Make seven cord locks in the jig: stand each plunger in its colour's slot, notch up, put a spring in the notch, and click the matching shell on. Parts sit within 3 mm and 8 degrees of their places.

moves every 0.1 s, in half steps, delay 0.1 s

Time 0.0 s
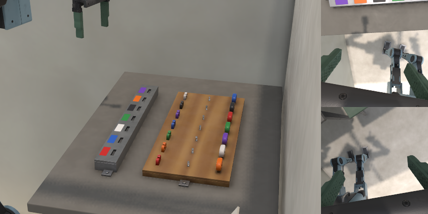C526 R373604460500600501452501412110e297552449 L450621611500600500452500412110e424571683

hold
B502500495
B506501481
B511501463
B515502448
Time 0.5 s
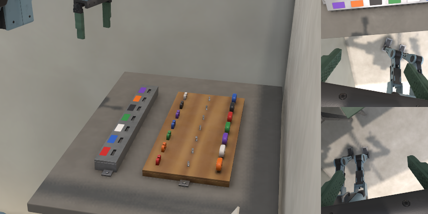C526 R368604457500600501445501416110e292552450 L456621601500600500446500416110e432571677

B518502439
B518502437
B517501441
B514501451
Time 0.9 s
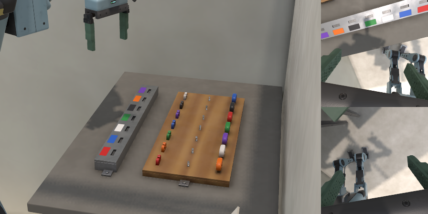C526 R355604451500600501432501426110e278553457 L466622579500600501433500426110e457571655

B510501467
B504501485
hold
hold
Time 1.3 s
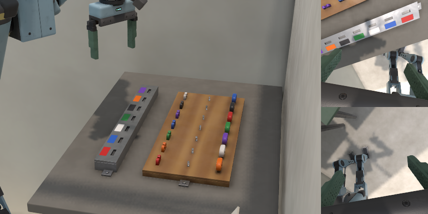C526 R350604449500600501428501431110e274553460 L468622570500600501428500430110e464571646

hold
hold
hold
hold
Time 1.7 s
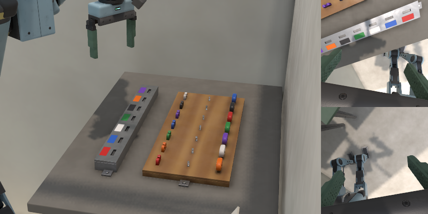C526 R350604449500600501428501431110e274552460 L468622570500600501429500430110e464571647

hold
L502502500500490500460
L506506497500482500460
L510508497500476500460
L514510497500474500460
